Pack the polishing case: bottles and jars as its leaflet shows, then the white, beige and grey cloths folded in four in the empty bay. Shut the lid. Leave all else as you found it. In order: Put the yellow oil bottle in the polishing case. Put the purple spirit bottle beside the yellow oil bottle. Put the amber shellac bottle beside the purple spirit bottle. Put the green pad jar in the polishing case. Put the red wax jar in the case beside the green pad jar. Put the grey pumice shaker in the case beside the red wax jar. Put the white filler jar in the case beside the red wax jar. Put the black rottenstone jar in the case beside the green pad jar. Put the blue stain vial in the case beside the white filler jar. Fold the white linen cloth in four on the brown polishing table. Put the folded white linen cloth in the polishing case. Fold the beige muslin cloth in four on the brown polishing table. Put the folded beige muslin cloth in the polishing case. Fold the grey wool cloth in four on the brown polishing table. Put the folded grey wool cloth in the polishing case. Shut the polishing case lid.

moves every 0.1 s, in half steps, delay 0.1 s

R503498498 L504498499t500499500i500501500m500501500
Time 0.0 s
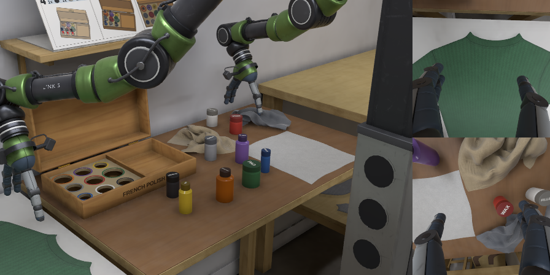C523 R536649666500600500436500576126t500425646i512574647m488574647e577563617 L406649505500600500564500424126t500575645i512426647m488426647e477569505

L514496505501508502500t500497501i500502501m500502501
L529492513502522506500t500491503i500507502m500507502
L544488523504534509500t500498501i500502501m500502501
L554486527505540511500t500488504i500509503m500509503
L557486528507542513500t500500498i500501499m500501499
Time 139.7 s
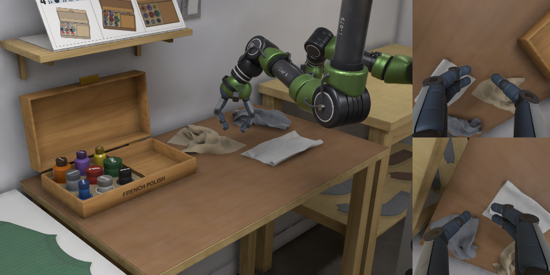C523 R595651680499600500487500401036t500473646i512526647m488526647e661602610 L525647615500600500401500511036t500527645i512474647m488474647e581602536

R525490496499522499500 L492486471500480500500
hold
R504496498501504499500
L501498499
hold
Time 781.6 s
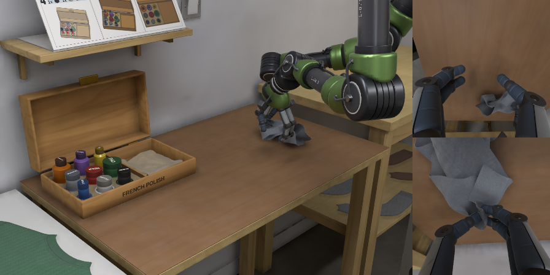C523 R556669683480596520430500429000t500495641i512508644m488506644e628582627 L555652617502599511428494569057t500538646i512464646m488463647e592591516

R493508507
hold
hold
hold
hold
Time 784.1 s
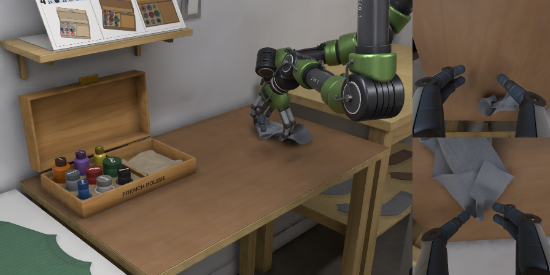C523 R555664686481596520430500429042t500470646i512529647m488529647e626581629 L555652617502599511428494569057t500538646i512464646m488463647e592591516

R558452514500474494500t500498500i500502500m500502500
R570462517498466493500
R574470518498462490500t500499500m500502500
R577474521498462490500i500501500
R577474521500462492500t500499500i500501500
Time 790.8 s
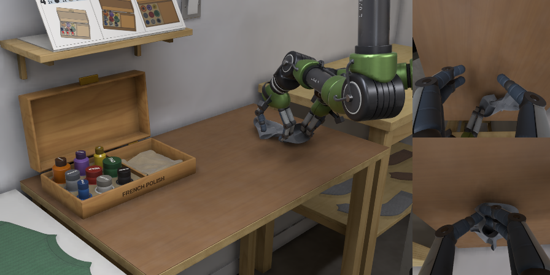C523 R591670663472592528432502427000t500496641i512505643m488508644e672593608 L555652617502599511428494569057t500538646i512464646m488463647e592591516

R489404503502468486500
R490402504504466484500
R489406506505462486500
R490410507510460487500
R489414509510460490500
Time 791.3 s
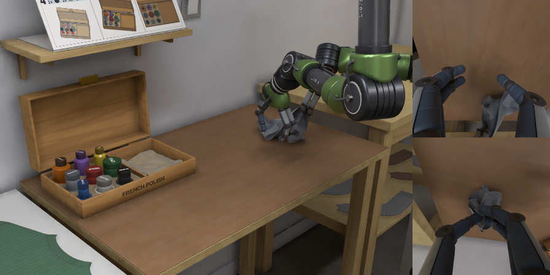C523 R589650664476594524452510413000t500496641i512504643m488508644e675593607 L555652617502599511428494569057t500538646i512464646m488463647e592591516

R488416510512460490500
R488418510512460490500
R488418510512458490500
R488418510510458490500
R488418510510458490500m500481491
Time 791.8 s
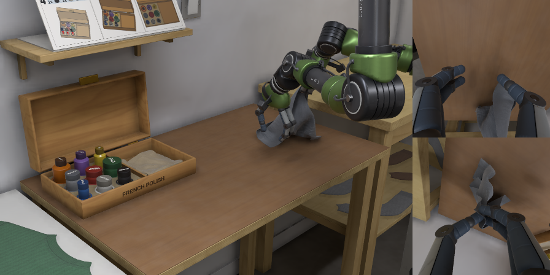C523 R586633666476594524481520404000t500496641i512504643m488508644e677593606 L555652617502599511428494569057t500538646i512464646m488463647e592591516

R489418509512458490500
R490418507512460490500
R493418504514460491500
R494418503514460491500t500519489
R496420502514458491500
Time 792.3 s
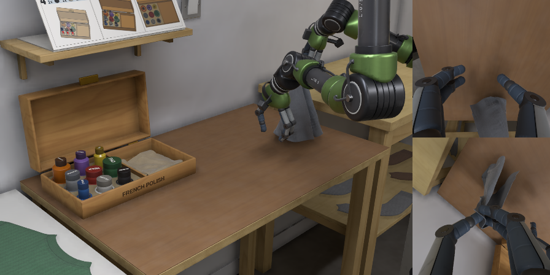C523 R583616668476594525512528405000t500496641i512504643m488508644e676593606 L555652617502599511428494569057t500538646i512464646m488463647e592591516

R496420502514458491500
R496420499513460493500
R496422499513460493500
R499430499513464493500
R499442499510470493500
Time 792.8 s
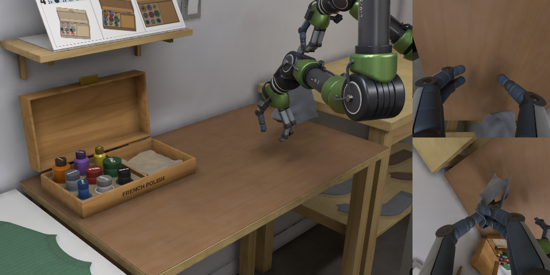C523 R582600668474593526541535416000t500496641i512504643m488508645e674593607 L555652617502599511428494569057t500538646i512464646m488463647e592591516

R499462499507480496500
hold
R501492499i500486493
hold
hold
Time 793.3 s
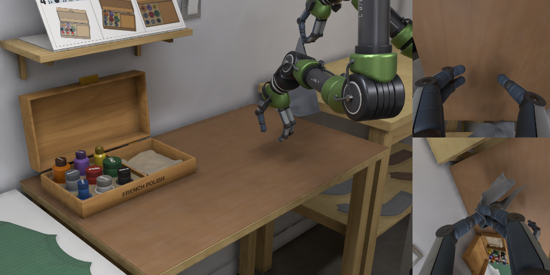C523 R582593668473593527551537422000t500496641i512504643m488508645e672593608 L555652617502599511428494569057t500538646i512464646m488463647e592591516

hold
hold
hold
R503500497
hold
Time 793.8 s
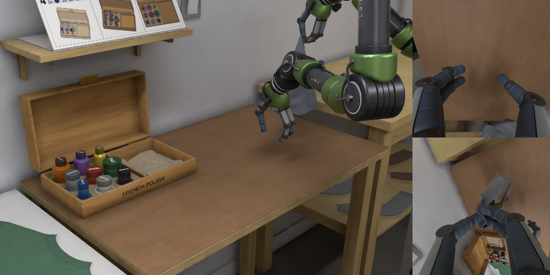C523 R582593668473593527551537422000t500496641i512504643m488508645e672593607 L555652617502599511428494569057t500538646i512464646m488463647e592591516

hold
hold
hold
hold
hold
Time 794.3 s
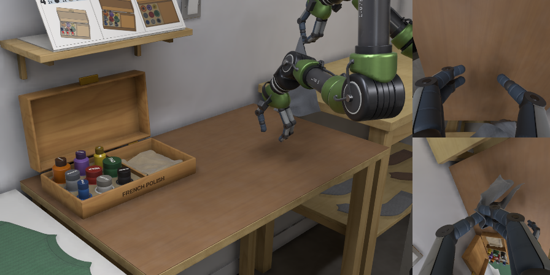C523 R582594668473593527551537422000t500496641i512504643m488508645e672593607 L555652617502599511428494569057t500538646i512464646m488463647e592591516

hold
hold
hold
hold
hold
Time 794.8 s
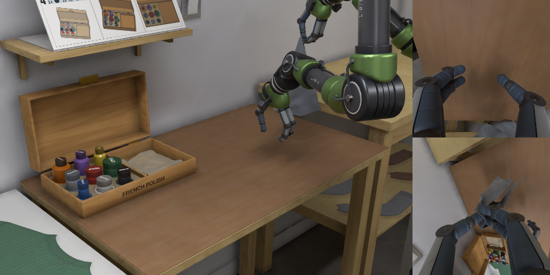C523 R582594668473593527551537422000t500496641i512504643m488508645e672593607 L555652617502599511428494569057t500538646i512464646m488463647e592591516

hold
hold
hold
hold
hold
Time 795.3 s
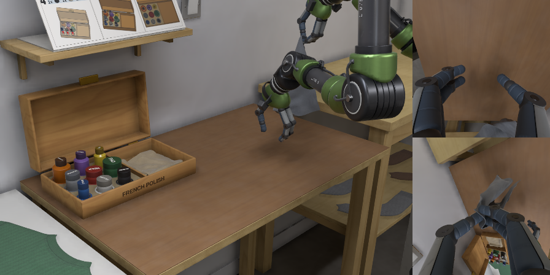C523 R582594668473593527551537422000t500496641i512504643m488508645e672593607 L555652617502599511428494569057t500538646i512464646m488463647e592591516

hold
hold
hold
hold
hold
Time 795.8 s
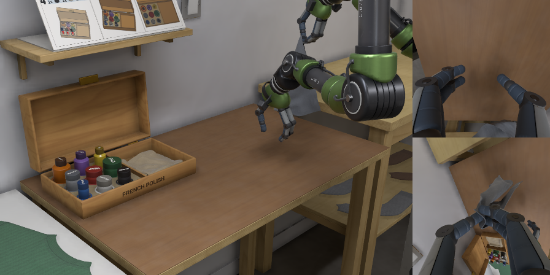C523 R582594668473593527551537422000t500496641i512504643m488508645e672593607 L555652617502599511428494569057t500538646i512464646m488463647e592591516

hold
hold
hold
hold
hold
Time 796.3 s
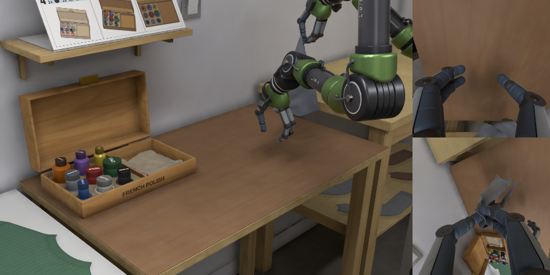C523 R582594668473593527551537422000t500496641i512504643m488508645e672593607 L555652617502599511428494569057t500538646i512464646m488463647e592591516

hold
hold
hold
hold
hold
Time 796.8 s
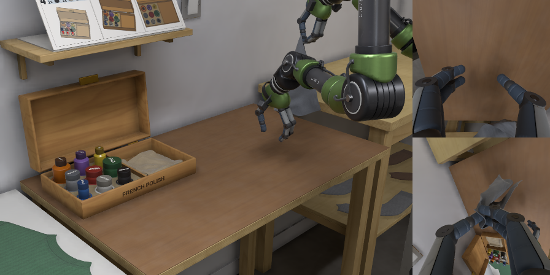C523 R582594668473593527551537422000t500496641i512504643m488508645e672593607 L555652617502599511428494569057t500538646i512464646m488463647e592591516

hold
hold
hold
hold
hold
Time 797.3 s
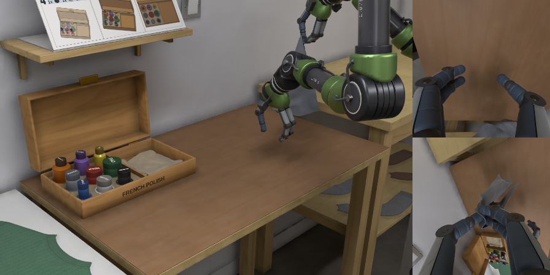C523 R582594668473593527551537422000t500496641i512504643m488508645e672593607 L555652617502599511428494569057t500538646i512464646m488463647e592591516

hold
hold
hold
hold
hold
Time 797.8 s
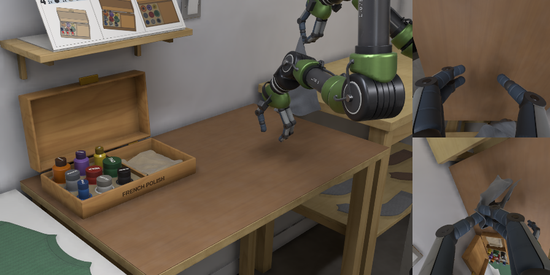C523 R582594668473593527551537422000t500496641i512504643m488508645e672593607 L555652617502599511428494569057t500538646i512464646m488463647e592591516

hold
hold
hold
hold
hold
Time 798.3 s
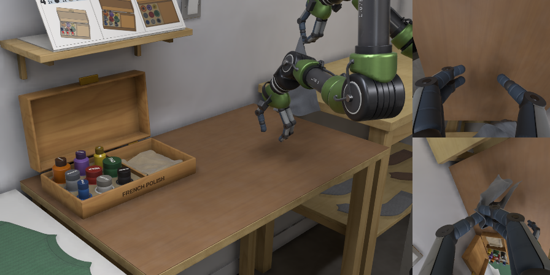C523 R582594668473593527551537422000t500496641i512504643m488508645e672593607 L555652617502599511428494569057t500538646i512464646m488463647e592591516

hold
hold
R501498499500508500500 L514496500506488500500
R500498497500516500500 L527492501513476498500
R500498497500520500500 L537488502518466498500
R501500496500522500500 L540488502521464498500
